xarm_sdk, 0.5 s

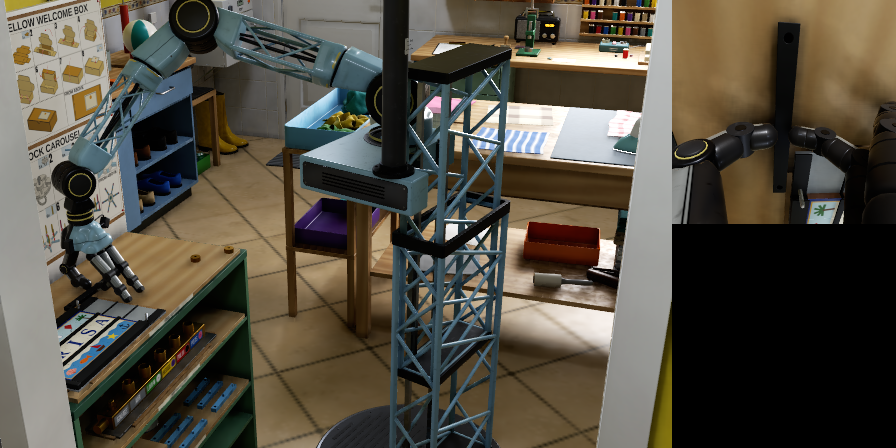R 591 522 22, -5 -1 -100, -96 -27 5, 10, tips 0 -19 158, 30 110 169, 0 15 160, -30 116 164. Base. Camera -979 1643 978, 55 -74 -40, -80 -59 -1
arm.set_servo_cartesian([591.0, 522.4, 21.8, 177.2, -0.1, -74.3])
arm.set_gripper_position(57)
arm.move_thumb(0.0, -18.8, 158.1)
arm.move_index(30.3, 110.0, 168.9)
arm.move_middle(0.0, 14.8, 160.3)
arm.move_ring(-30.3, 115.7, 164.4)
base.move(0.0, 0.0, 0.0)

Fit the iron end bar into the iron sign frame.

arm.set_servo_cartesian([590.7, 522.4, 25.8, 177.2, -0.1, -74.2])
arm.set_gripper_position(0)
arm.move_thumb(0.0, -11.9, 155.0)
arm.move_index(30.3, 108.1, 169.8)
arm.move_middle(0.0, 5.4, 155.4)
arm.move_ring(-30.3, 102.1, 173.4)
base.move(0.1, 0.1, 0.0)
